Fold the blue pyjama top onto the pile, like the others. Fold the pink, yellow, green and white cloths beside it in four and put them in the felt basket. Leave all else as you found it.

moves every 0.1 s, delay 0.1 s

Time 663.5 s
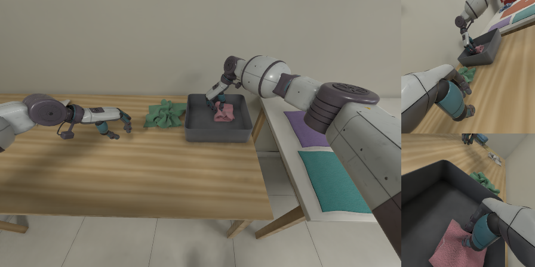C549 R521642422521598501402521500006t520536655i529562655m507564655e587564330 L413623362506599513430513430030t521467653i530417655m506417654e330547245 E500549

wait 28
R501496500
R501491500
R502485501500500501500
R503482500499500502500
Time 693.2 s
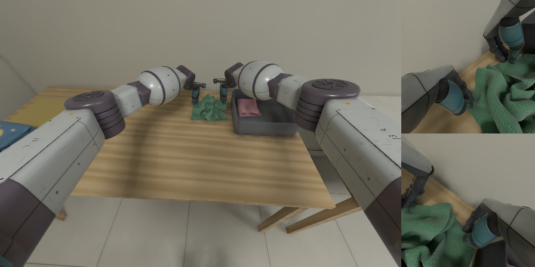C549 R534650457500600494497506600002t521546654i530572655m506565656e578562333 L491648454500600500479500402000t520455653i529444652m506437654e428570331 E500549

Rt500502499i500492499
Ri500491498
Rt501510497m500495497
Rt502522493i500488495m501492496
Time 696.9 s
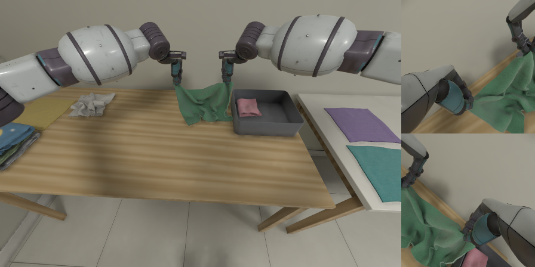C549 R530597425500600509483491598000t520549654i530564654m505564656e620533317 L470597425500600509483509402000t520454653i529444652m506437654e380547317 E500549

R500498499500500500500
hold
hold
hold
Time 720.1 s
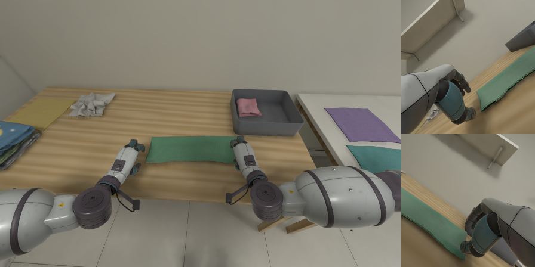C549 R535635343498580560493440579045t521525653i530591655m506591654e648572281 L433636338498581559489558419044t521474653i530410655m506409654e332564242 E500549

R499482506492500500500e504484503 L474485499491498497500
R500483507495493498500e510479494 L479487500494498498500
R501486506496489497500e514475489 L482490500496498499500
R501487506496488497500 L483491501496498499500
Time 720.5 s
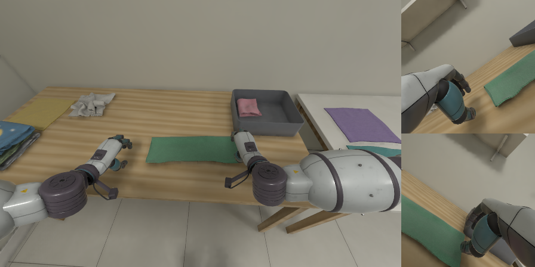C549 R535627346498586551493449586045t521525653i530591655m506591654e650565282 L422629337500588548493548412044t521474653i530410655m506409654e328551232 E500549

R500487507496488497500 L482491501496497499500
R500487507495488497500 L481491501496497499500
R500487507495487497500 L481492501496497499500
R500487507496487498500 L481492502496498499500
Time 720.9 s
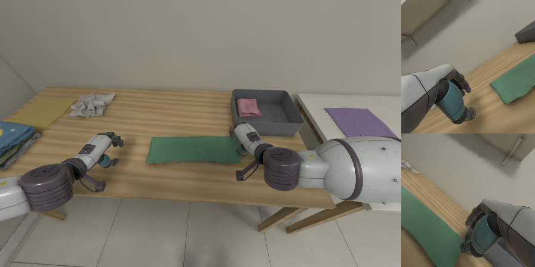C549 R535622348495589545476455586045t521525653i530591655m506591654e655555278 L414626337499591543497543410044t521474653i530410655m506409654e327545226 E500549

R500488508496488498500 L481492502496497499500
R500489508496488497500 L481492502496497499500
R499490508496488497500e504479497 L480493502496497499500
R499491508495488498500 L480493502495498499500
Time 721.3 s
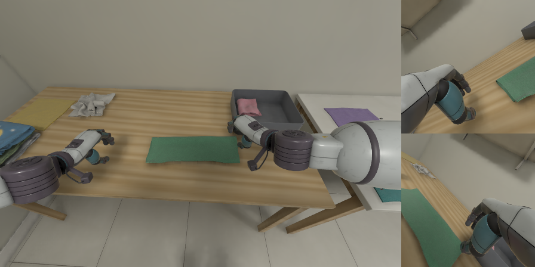C549 R534617351491592538458462582045t521525653i530591655m506591654e657548274 L406623338499593537501537407044t521474653i530410655m506409654e326540220 E500549

R499492509495488498500 L480493502495498499500
R499493508496488497500 L480492502496498499500
R498495508496488497500 L479494502496497499500
R498496508496489497500 L480494503496497499500
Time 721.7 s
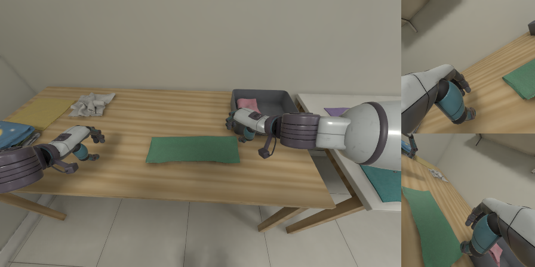C549 R534614354489595531442469576045t521525653i530591655m506591654e658539275 L398620338500595531505531405044t521474653i530410655m506409654e326536215 E500549

R499497508496491498500 L484496502497498499500
R499498506497494499500 L487496502498499500500
R499500503498497499500 L494498501499499500500
R500500500 L499499500
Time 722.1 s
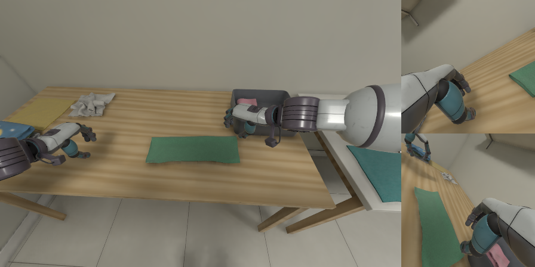C549 R533613357489596524432475569045t521525653i530591655m506591654e656533277 L391618339500597526508526404044t521474653i530410655m506409654e327533212 E500549

hold
hold
R491500501499497500500e495493509 L500500500
R480500502498493499500e486488521
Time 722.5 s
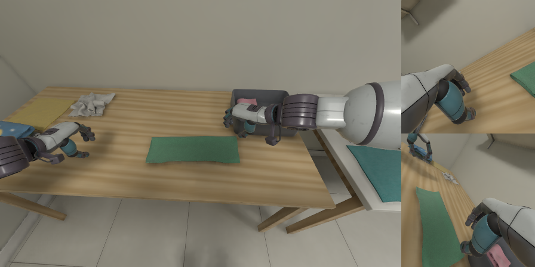C549 R533613357489597523431476568045t521525653i530591655m506591654e656532278 L390617339500597526509526404044t521474653i530410655m506409654e327533212 E500549

R468501504497489498500e477481533
R460503504496487497500e469474541
R456504504496486497500e461472545
R456502504496486497500e456469543 Le500498500
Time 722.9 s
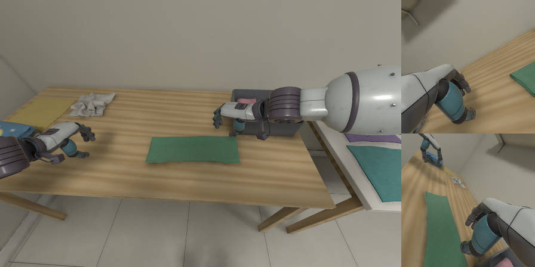C549 R521614357489598518421481558045t521525653i530591655m506591654e646524291 L390618339500597526509526404044t521474653i530410655m506409654e327533212 E500549

R457505503496486497500e455476540 Le500502500
R457506502495486497500e456486537
R457506503495486498500e460498533
R457507503496486498500e464511530
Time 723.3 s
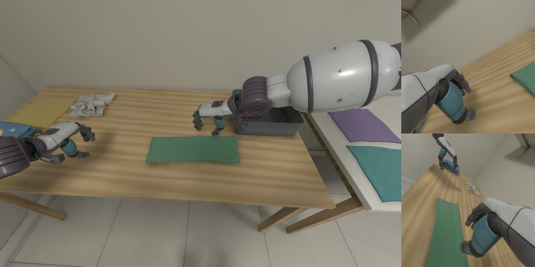C549 R503616358491599509410488541045t521525653i530591655m506591654e628514308 L390617339500597526509526404044t521474653i530410655m506409654e327533212 E500549

R456508502497488497500
R456509500498490497500
R454510500499492497500e457509526
R453511500500492497500e456508524
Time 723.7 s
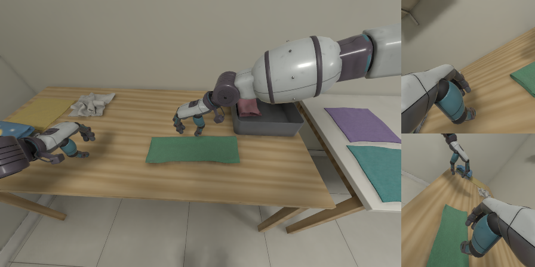C549 R484620358494600503403494525045t521525653i530591655m506591654e611519321 L390617339500597526509526404044t521474653i530410655m506409654e327533211 E500549

R453513500500492497500e455509522
R454516500500492498500e455515520
R455517500500492498500e454518518
R458519500500492497500e457520515
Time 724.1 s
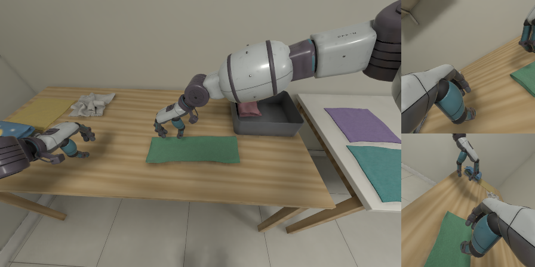C549 R464625358499600501401499513045t521525653i530591655m506591654e591524330 L390618339500597526509526404044t521474653i530410655m506409654e327533212 E500549

R460519500500492497500e459520512
R463521500500493497500e460523510
R469525500500494498500e465523507
R474528499500495498500
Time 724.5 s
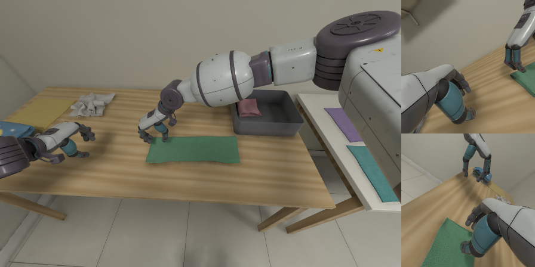C549 R447634358504600500400504501045t521525653i530591655m506591654e572533336 L390617339500597526509526404044t521474653i530410655m506409654e327533212 E500549

R482526500
R489522499
R496512501
R499504500
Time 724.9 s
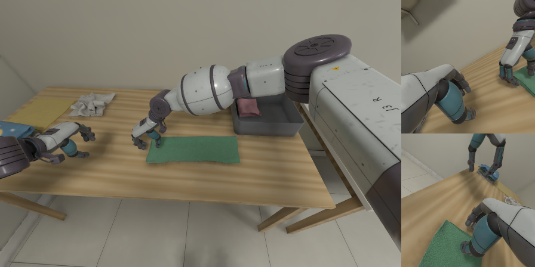C549 R439645358506600500400506496045t521525653i530591655m506591654e562542337 L390618339500597526509526404044t521474653i530410655m506409654e327533212 E500549

hold
hold
R500501500
R500503500
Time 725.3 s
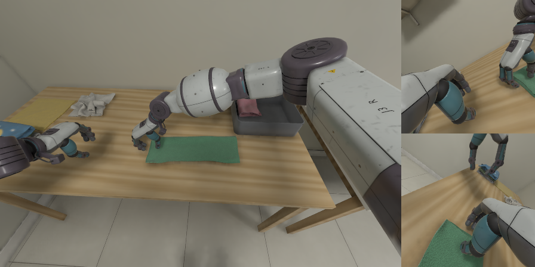C549 R439646358505600501400505496045t521525653i530591655m506591654e562543337 L390618339500597526509526404044t521474653i530410655m506409654e327533212 E500549

R501504500500500499500
R501504500500500498500
R501505500
R501505500500500499500e495499501
